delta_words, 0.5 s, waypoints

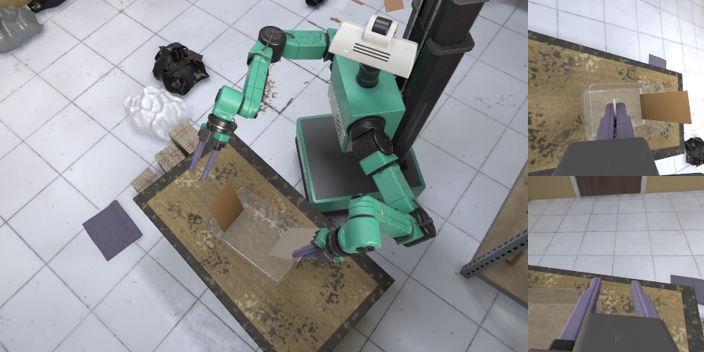R -232 1022 533, -43 60 -67, -77 14 62, 40. L 51 1024 281, -60 80 3, -67 -52 52, 2. Camera 1618, -3 89 45, 100 4 0

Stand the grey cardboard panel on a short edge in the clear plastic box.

R right 0 L left 24 down 54 away 15 tipnear 12 tipright 16 close 2
